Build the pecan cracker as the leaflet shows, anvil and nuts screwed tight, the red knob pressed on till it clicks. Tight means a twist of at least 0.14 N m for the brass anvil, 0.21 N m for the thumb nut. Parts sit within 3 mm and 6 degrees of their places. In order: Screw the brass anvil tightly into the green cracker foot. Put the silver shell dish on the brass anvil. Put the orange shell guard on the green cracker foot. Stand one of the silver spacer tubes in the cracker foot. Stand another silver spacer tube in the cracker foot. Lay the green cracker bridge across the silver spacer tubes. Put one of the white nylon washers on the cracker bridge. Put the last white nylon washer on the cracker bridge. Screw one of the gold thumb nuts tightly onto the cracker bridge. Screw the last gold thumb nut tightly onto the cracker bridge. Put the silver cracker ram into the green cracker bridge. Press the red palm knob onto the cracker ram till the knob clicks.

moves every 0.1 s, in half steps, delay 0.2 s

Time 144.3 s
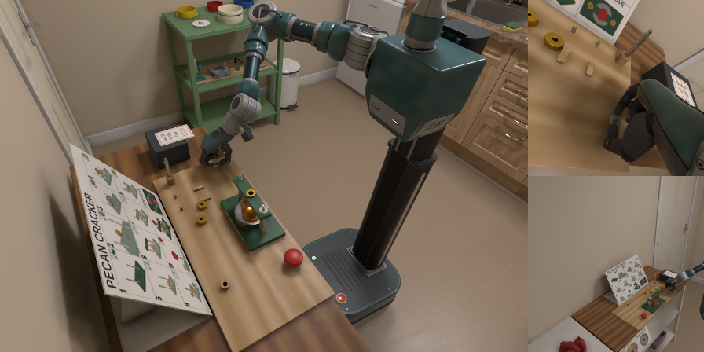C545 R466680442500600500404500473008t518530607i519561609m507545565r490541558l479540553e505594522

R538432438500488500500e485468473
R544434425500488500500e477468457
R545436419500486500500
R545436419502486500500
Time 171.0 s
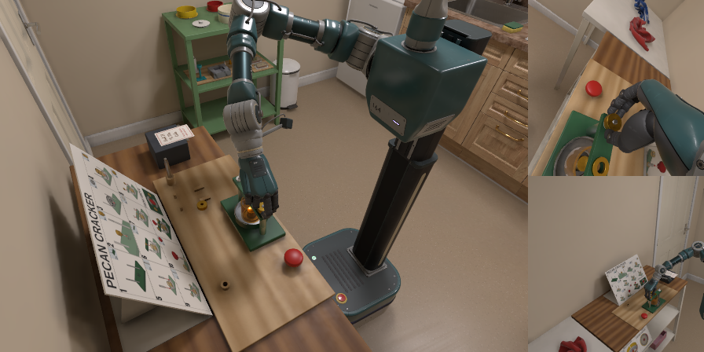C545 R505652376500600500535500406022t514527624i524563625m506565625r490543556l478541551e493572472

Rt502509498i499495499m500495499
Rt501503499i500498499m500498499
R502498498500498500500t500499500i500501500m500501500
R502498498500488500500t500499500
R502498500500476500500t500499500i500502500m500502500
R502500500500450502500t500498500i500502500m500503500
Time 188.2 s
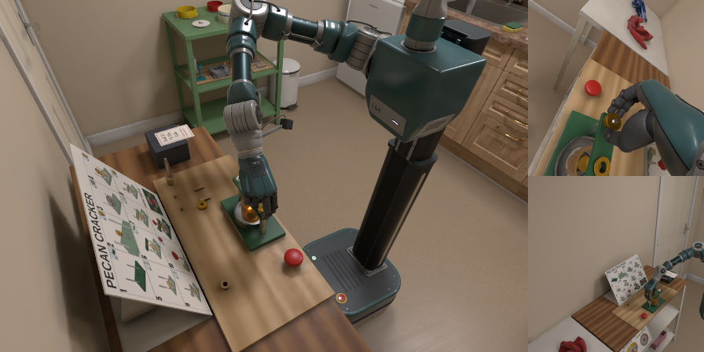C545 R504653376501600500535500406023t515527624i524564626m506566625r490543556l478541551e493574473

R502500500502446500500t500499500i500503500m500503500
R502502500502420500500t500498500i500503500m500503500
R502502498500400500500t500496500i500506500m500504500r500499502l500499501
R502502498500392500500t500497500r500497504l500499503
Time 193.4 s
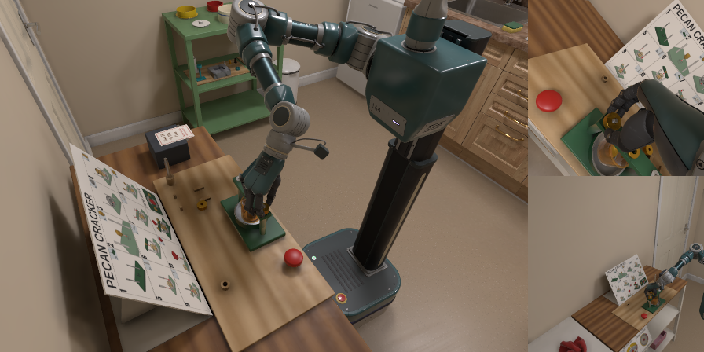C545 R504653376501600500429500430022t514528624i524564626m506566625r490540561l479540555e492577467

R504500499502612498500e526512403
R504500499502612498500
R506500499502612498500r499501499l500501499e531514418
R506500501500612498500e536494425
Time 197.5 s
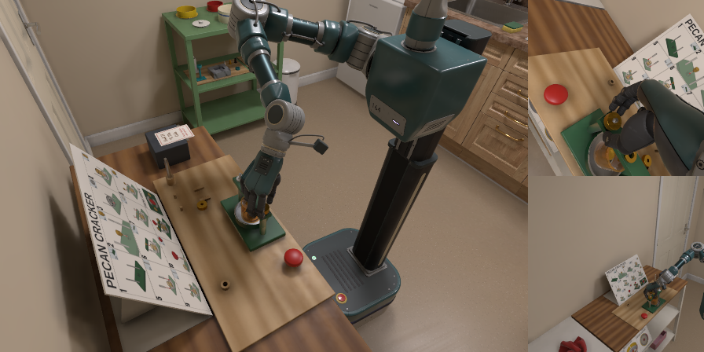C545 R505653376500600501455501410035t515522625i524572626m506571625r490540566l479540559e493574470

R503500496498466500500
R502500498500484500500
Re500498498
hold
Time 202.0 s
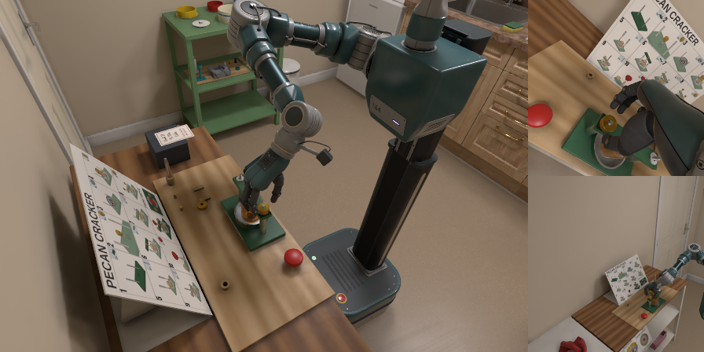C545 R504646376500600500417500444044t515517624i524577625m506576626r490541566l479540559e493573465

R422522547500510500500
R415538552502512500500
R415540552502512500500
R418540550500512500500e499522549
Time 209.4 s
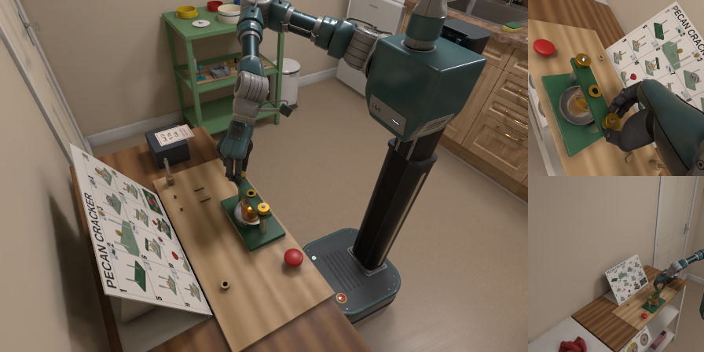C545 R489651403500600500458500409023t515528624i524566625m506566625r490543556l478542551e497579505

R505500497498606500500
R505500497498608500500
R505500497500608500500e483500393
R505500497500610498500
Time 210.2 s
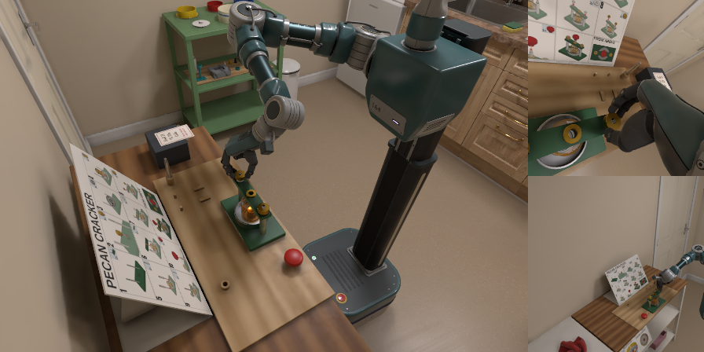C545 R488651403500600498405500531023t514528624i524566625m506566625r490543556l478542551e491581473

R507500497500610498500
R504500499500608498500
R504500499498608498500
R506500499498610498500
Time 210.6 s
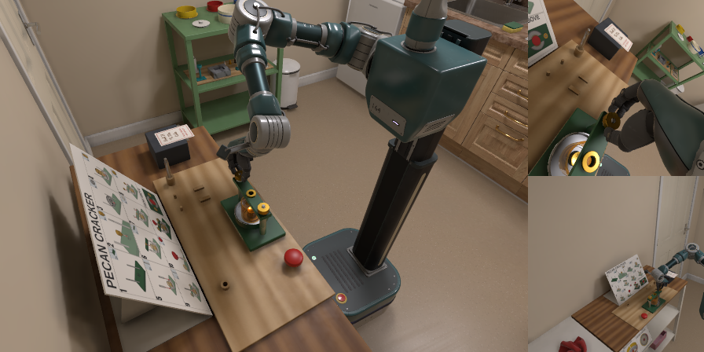C545 R488651403499600500454500589023t515529624i524566625m506566625r490543556l478542551e495574456

R504500499498608498500
R504500499498608498500
R504500499498608498500
R504500499498608498500
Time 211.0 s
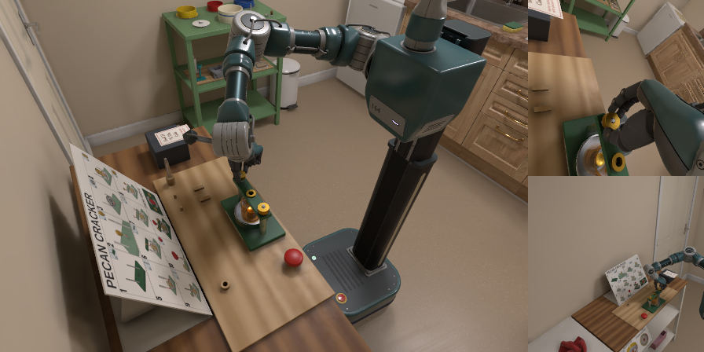C545 R488651403499600500538500592023t516528624i524566625m506565625r490543556l478542551e493582455

R504500499498608500500
R504500501498606500500e490506565
R502500500498606500500
R502500500500608500500
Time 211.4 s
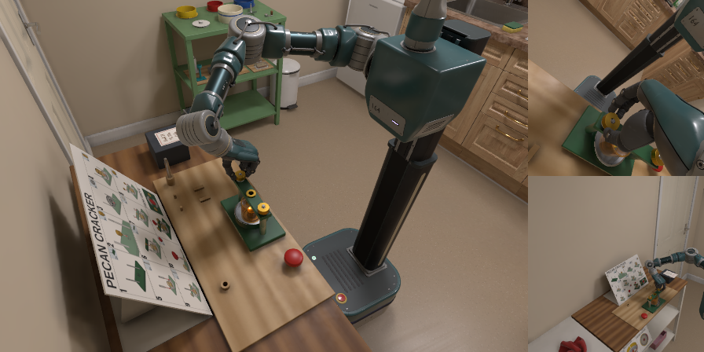C545 R488651403500600500588500547023t516527624i524565625m506564625r490543556l478542551e491585463

R502500500498608500500
R502500500498608500500e509486593
R502498500498608500500
R502498500498608500500
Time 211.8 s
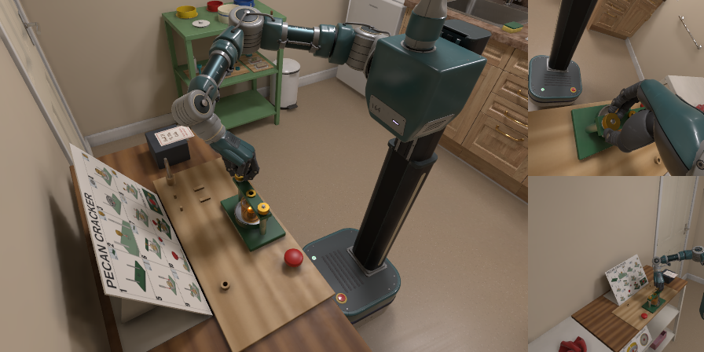C545 R488651403499600500596501472023t516527624i524565625m506564624r490543556l478542551e491584480

R502498500498604500500
R502498500498596502500
R502498498498586502500
R504498499498554502500
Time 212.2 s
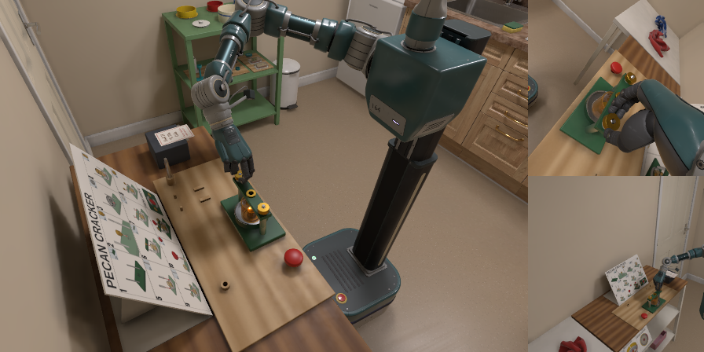C545 R489651403500600501549500413023t515527624i524565625m506565625r490543556l478542551e495578497

hold
R502498500
hold
Rt500509498i499497499m500495498
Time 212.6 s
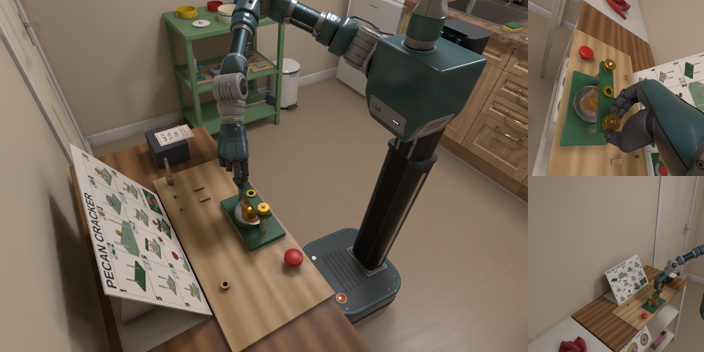C545 R489651403500600500510500401023t514527624i524565625m506565625r490543556l478542551e498569500

Rt500503500i500499500m500498500
R502498498500498500500t500499500i500501500m500501500
R502498498500488500500t500499500i500501500
R502500500500474500500t500498500i500502500m500502500
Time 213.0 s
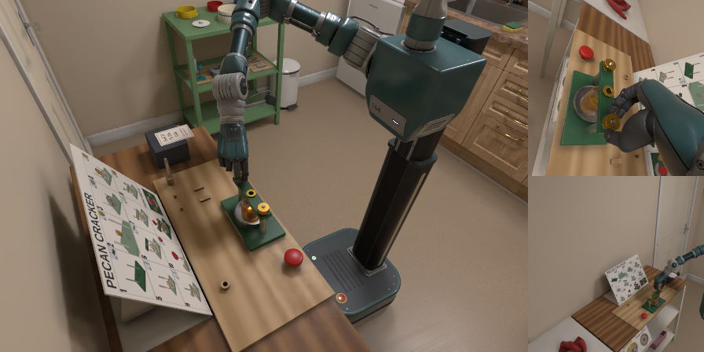C545 R489651403500600500511500401024t514527625i524566625m506566625r490543556l478542551e498569500

R502502500502446500500t500498500i500502500m500502500
R504502501502420500500t500496500i500503500m500504500
R504500499502400500500
R504500499502390500500
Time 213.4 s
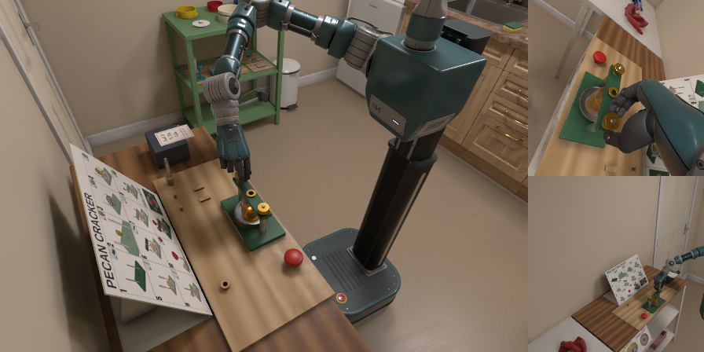C545 R488651403500600500538500408029t514524625i524568625m506568625r490543556l478542551e496575500

R505500497502388500500i500501500m500501500r500500503l501498504
R505500497502388500500i500501500m500501500r500499504l500499503e486512400
R504500499502388500500i500501500r500498507l501498506
R502498498502388502500t501500500i500501500r500499504l500499503
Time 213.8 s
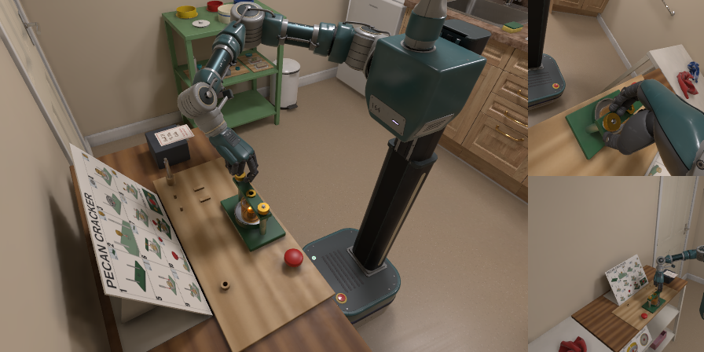C545 R489651403500600500592500461034t514522624i524570625m506571625r490542558l478541553e491584486

R502500498502386502500r500501504l500500503
R502500500502386502500r500500502l500500502
R504500499504388503500r500500502e514476423
R502498498503388505500e519456430
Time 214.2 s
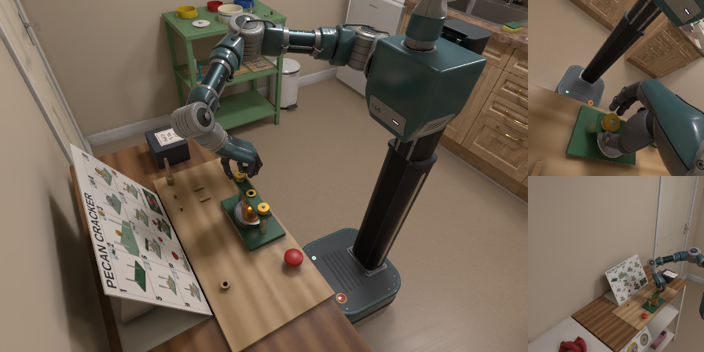C545 R489651403501600499592500540035t515521624i524571625m506571625r490542563l478540557e491585467

R502498498501386504500r500499501l501500501e522442445
R502498498501386504500r500499501
R502498500501388504500
R502500498502388502500r500500501l500499501e508470499
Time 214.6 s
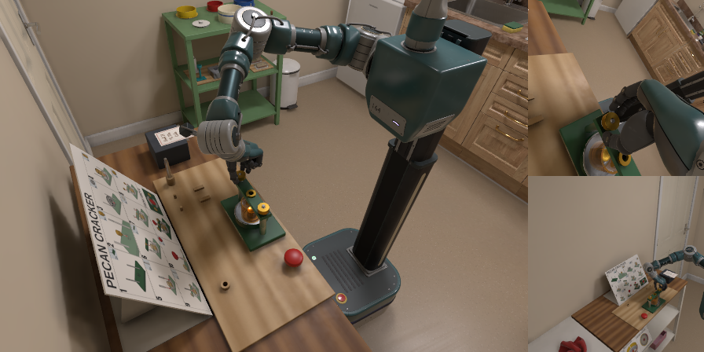C545 R489651403501600499535501594035t515522624i524571625m506571625r490541565l478540559e494578454

R500498498502388502500
R502498498502388502500
R504498499502390502500
R504498499502390502500
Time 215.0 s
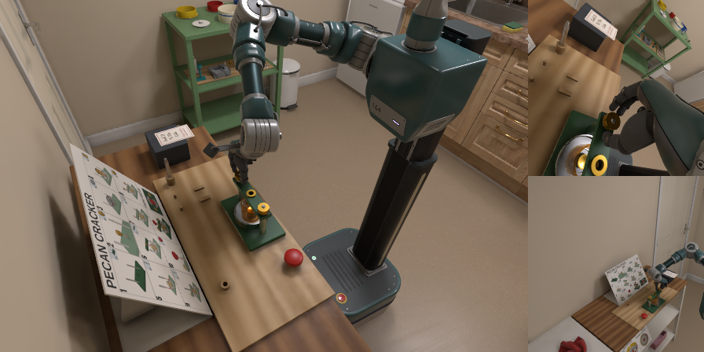C545 R488651403500600500447500585035t515522624i524571625m506571625r490540566l478539560e496569456

R502498498502388502500
R502498498500388502500
R502498498500390502500
R502498500500390500500
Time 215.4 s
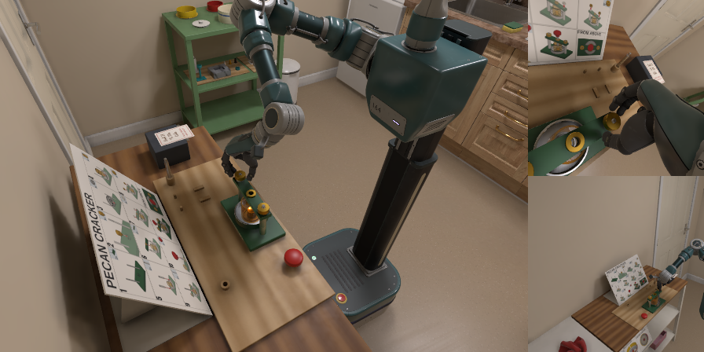C545 R488651403500600500405500530035t515522624i524571625m506571625r490540566l478539560e496566465

R502498500502388500500
R502498500500390502500
R502498500500398502500e517506584
R502500500500408500500
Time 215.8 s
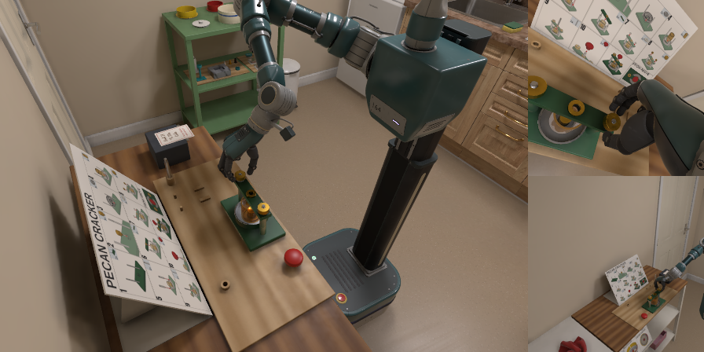C545 R489651403500600501412501452035t515522624i524571625m506571625r490540566l478539560e496566486

R500500498500424500500
R498502498498446500500e506502521
R498502498498468500500e501514516
R502504498498486500500
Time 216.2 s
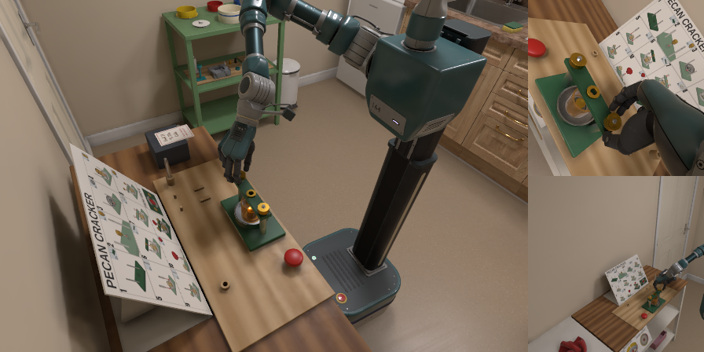C545 R489651403499600501457500410035t515522624i524571625m506571625r490540566l478539560e499565498

hold
hold
R502498498500500500500
hold
hold
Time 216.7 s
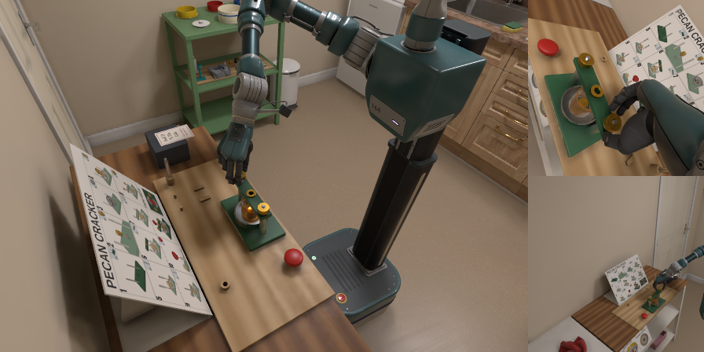C545 R489652403500600500466499406035t515522624i524571625m506571625r490540566l478539560e499567500

Rt500505500i500495500m500495500
Re497514506
Rt500505500i500495500m500495500
R504500501500502500500t499500500i500495500m500495500e496520509
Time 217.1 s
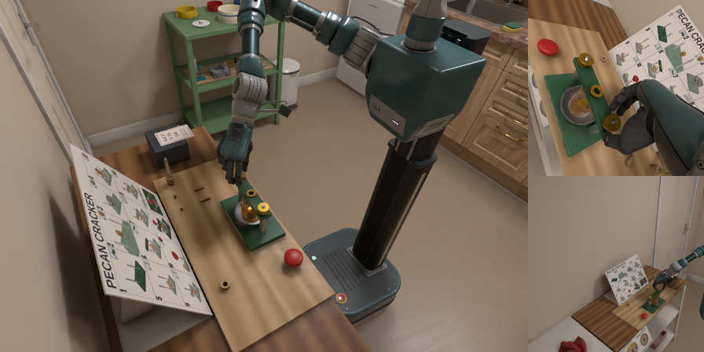C545 R489652403500600500466500406033t515522624i524570625m506570625r490540566l478539560e499567500

Rt500499500i500495500m500495500e497522508
R502500498500502500500i500495500m500500499
Rt500504499i500499499m500498499e498514510
R504500501500506500500t500509498i499498499m500497498r500500498l501501498e496524509
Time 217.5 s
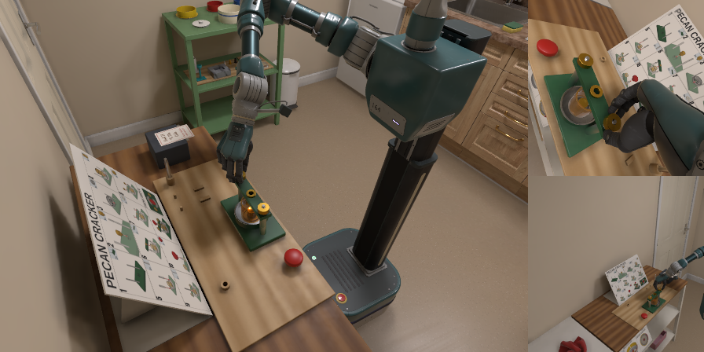C545 R489652403500600499465499406025t515524625i524564626m506565626r490540566l478539560e498571502

R506502501502534500500t500510498i499498499m500495499r500500497e490546508
R504500501500564500500i499496499l501500497
R502500498498584500500t502508499i499495499r500500497l501500497
R502500498498598500500t502508498m500493497r500500497
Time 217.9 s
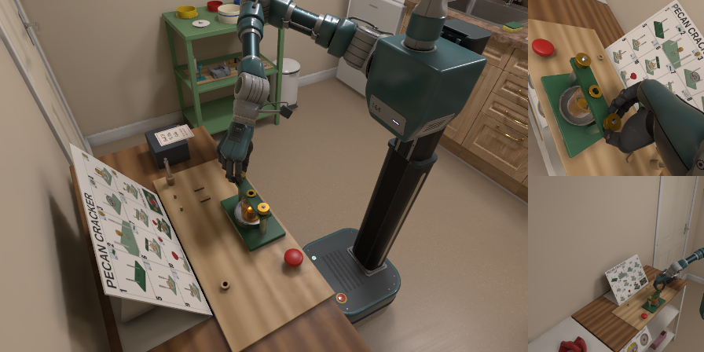C545 R489652403500600500456500410023t514527624i524564625m506566625r490540565l479539558e497576503

R502500498500606498500t502509498i499494498r500500497l500500498
R504500499500608498500t502510498r500500497l500500498
R504500499500608500500i499494498l500500498
R506500499500608500500r500501497l500501498
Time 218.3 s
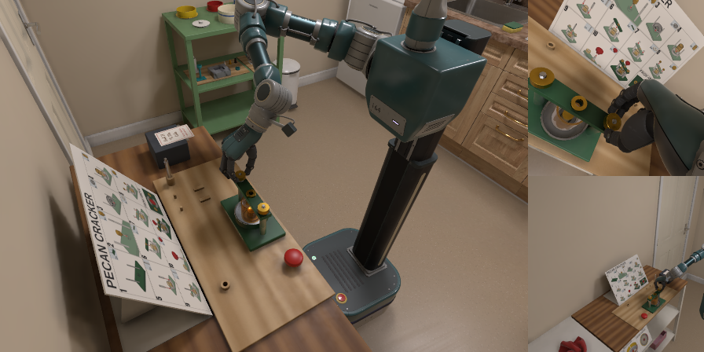C545 R488652403500600499410500457023t515527624i524564625m506565625r490540561l479539555e493579492

R506500499502608498500l500501498e499500396
R507502497503608496500e510468398
R507500497502608498500r500501498l500501499e520450404
R506500499500608500500
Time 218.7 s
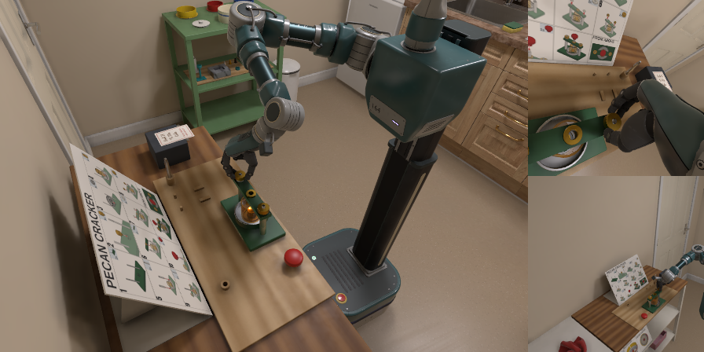C545 R488652403500600499409500541023t515527624i524564625m506565625r490541558l479540552e492578467

R506500499500608498500
R506502499499608496500i499493498r500502499l500501499
R506502499498608498500
R506500499500608498500
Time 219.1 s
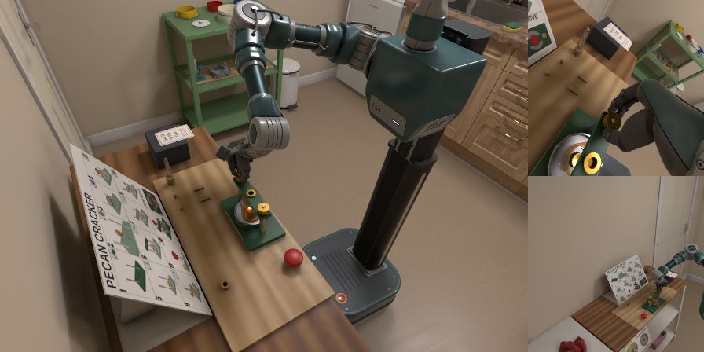C545 R488652403499600500455500589023t516527624i524565625m506565625r490542556l478541552e494576457

R506500499498608498500t499510497
R504502499498608498500e494522511
R504500499498608498500
R504500499498608498500m500495499
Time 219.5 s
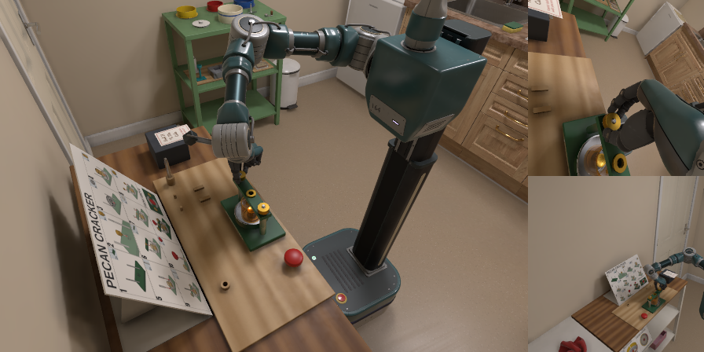C545 R488652403499600500530500595023t517527625i524564625m506564625r490543556l478542551e493583455

R504500499498608500500
R504500499498608500500
R504500499498606500500t500510498i499496499m499496499
R502500498498606500500t500509498i499497499m499497499e499498585
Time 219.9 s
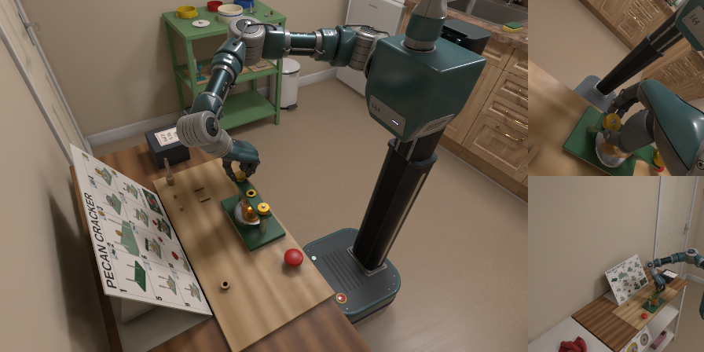C545 R488652403499600500593500538023t515526624i524563625m507564625r490543556l478542551e491586467

R502500498498608500500
R502498498498608500500
R502498498498608500500
R502500498498606500500
